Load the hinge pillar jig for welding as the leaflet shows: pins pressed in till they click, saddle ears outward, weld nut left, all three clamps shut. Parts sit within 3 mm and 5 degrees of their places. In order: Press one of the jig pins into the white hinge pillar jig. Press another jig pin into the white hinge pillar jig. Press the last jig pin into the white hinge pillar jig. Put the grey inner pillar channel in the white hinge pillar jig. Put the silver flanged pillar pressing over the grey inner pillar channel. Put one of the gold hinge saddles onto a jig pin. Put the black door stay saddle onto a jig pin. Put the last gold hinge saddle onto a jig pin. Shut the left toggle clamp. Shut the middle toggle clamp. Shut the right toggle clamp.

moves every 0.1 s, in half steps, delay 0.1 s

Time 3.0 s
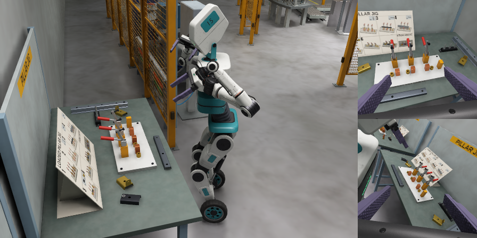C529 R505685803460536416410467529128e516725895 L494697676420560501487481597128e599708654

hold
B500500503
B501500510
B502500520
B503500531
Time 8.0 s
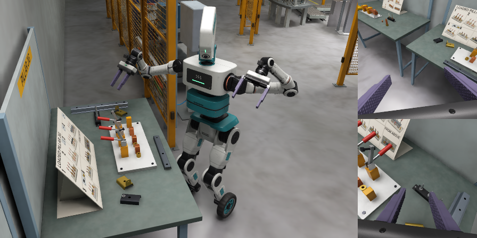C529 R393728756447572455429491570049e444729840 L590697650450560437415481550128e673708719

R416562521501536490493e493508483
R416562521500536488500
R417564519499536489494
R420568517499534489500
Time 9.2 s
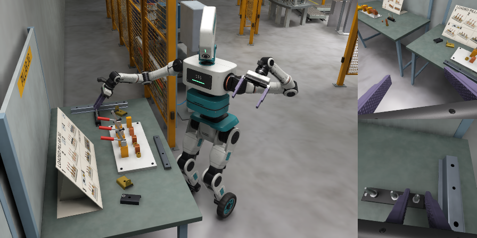C529 R358769765444581484472500596037e442738830 L590697650450560437415481550128e673708719

hold
hold
hold
R500500500500500500467
hold
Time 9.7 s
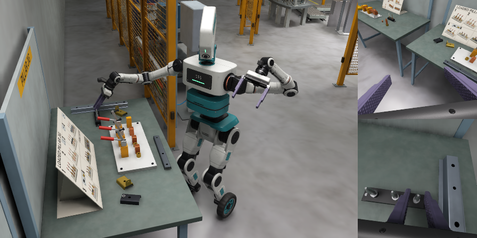C529 R358769764444581484472500596013e442738830 L590697650450560437415481550128e673708719

hold
hold
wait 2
R500474500e494496494
R501444497e489488488
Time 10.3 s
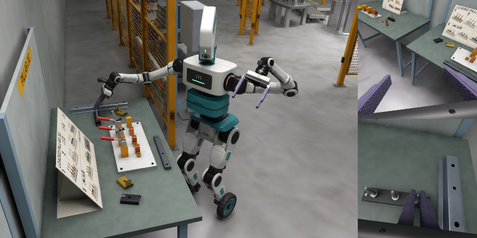C529 R358767764444581484472500596011e442738829 L590697650450560437415481550128e673708719

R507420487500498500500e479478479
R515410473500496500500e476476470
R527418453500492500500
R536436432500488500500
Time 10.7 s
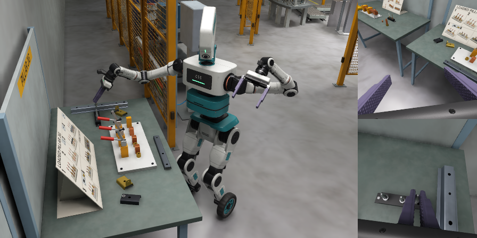C529 R362749759444581482469500595011e437733823 L590697650450560437415481550128e673708719

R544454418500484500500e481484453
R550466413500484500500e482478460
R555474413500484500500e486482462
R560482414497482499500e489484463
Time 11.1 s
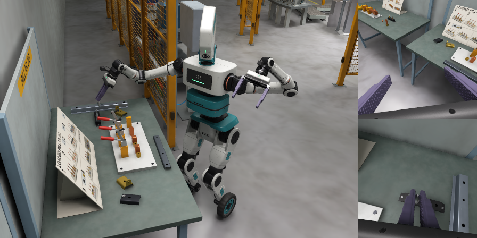C529 R371741743446581477459499591011e434730815 L590697650450560437415481550128e673708719

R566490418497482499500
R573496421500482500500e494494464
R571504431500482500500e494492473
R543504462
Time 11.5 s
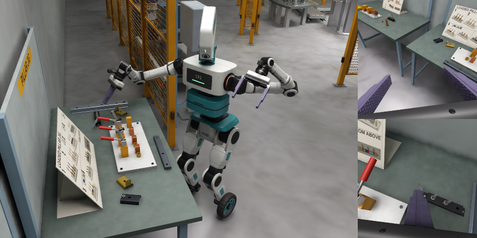C529 R387739725449581470448499585000e433728807 L590697650450560437415481550128e673708719

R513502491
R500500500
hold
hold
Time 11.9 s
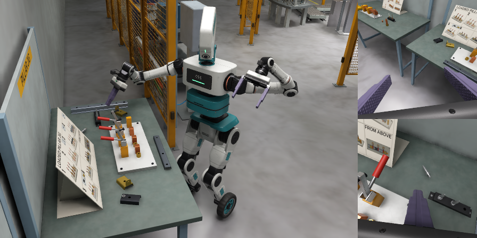C529 R390740722451581468445500584000e432728805 L590697650450560437415481550128e673708719

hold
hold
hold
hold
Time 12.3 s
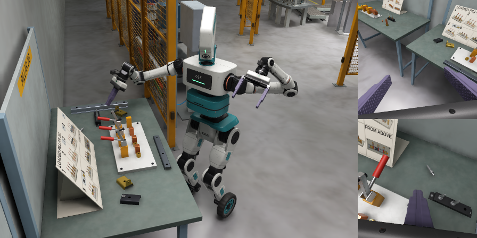C529 R390740722451581468445500584000e432728805 L590697650450560437415481550128e673708719

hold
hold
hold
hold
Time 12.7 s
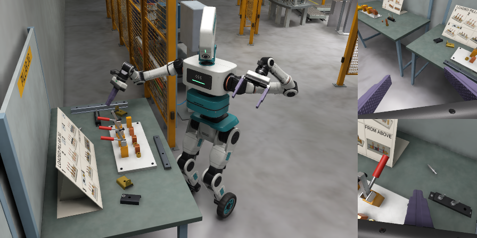C529 R390740722451581468445500584000e432728805 L590697650450560437415481550128e673708719

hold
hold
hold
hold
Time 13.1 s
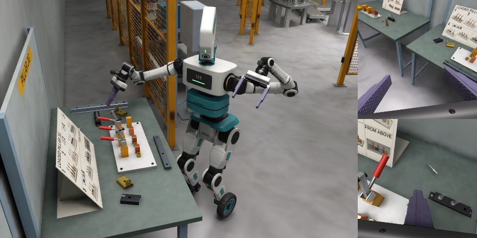C529 R390740722451581468445500584000e432728805 L590697650450560437415481550128e673708719

B501500500
B509500498
B523500495
B538500491
B549499489
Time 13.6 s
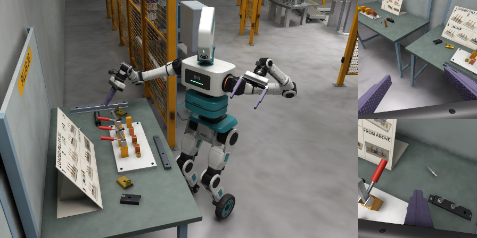C529 R386739719450581468446500584000e430728803 L585697645449559438416481551128e669708715

B556499487
B558499487
B555500487
B548500489
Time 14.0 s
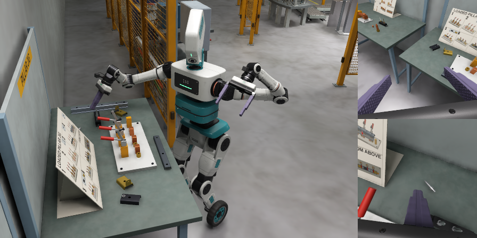C529 R364740707449581471450500586000e411728788 L560697624446560440418481555128e646708688

B537500492
B523500495
hold
hold
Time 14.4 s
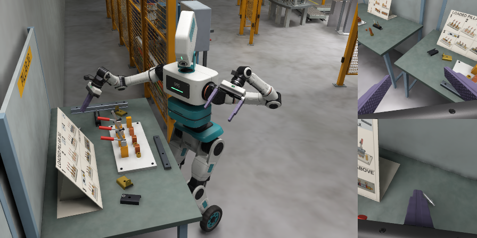C529 R355740702449581472451500587000e404728782 L549698615446560441419481556128e637708679

hold
hold
hold
R500500500
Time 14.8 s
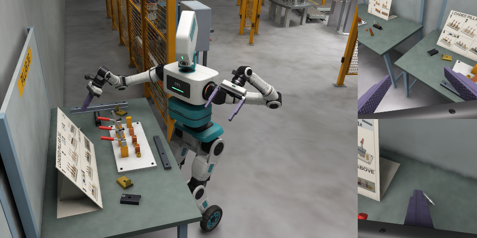C529 R356740702449581471451500587000e404728782 L550697616445560441419481556128e638708679

hold
hold
R500496500
R500476500
R500460500502498499510e491472491
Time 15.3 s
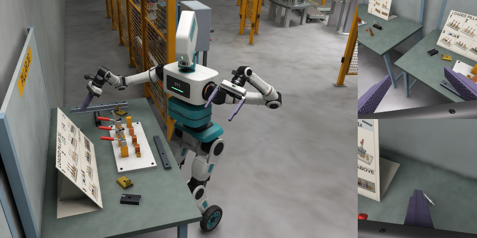C529 R356739702449581472451500587000e404728782 L550697616445560441419481556128e637708679

R492472502503486494508
R484500509508472486512
R479534512511464483500
R477558513514462483509
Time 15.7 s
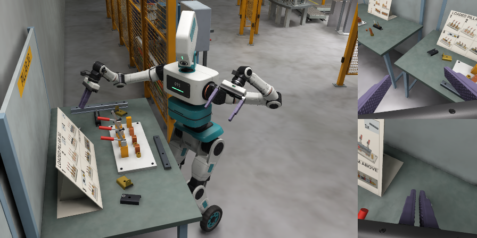C529 R354736703459586469439500579006e402723781 L550697616445560441419481556128e637708679

R478574514515460485500
R478576514515460485509
R476576515517460486500
R476576515519460489506
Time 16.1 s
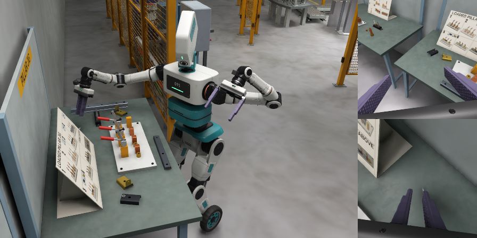C529 R349752706479593470418501558025e402723781 L550697616445560441419481556128e637708679

R475576516520460491500
R476572518521460493503
R481558515518468495500
R485542510512478498500
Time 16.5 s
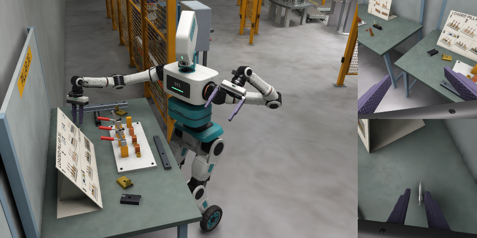C529 R344768710494598480405501531034e402722773 L550697616445560441419481556128e637708679

R492520507506488499500
R497506502
R498500501
hold
R500502500
